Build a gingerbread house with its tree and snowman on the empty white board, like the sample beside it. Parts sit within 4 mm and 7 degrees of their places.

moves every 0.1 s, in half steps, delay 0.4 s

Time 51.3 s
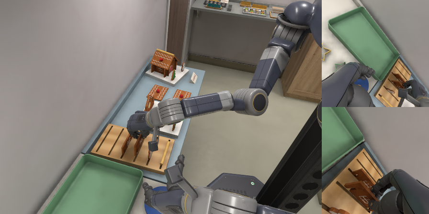C541 R488660391509594533403500525001t515538625i524555626m507554626r491541558l479541553e581621400 L508625329495537593569434530096t515512623i521394624m504394625r487393622l472396602e605606275

R502494503501494502500t502513496r500502499l500500499
R505490507500486500500
R507486510500478500500
R509482516500472500500
R512478524500468500500
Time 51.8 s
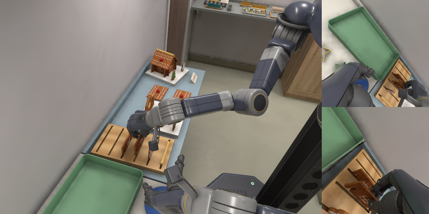C541 R488660391508594533403500524001t515538625i524555626m507554626r490542556l478542551e582621400 L508625329495537593569434530096t515512623i521394624m504394625r487393622l472396602e605606275

R511478529500466500500
R512480531500464500500e522522504
R514480534500464500500
R516480536500464500500
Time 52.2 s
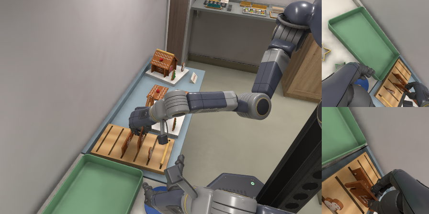C541 R489656394502594534400500506001t516538625i524555626m507554626r490543556l478542551e586625400 L508625329495537593569434530096t515512623i521394624m504394625r487393622l472396602e605606275

R514480537502464499500
R513482540502464499500
R513484540500464500500
R515484538500464500500
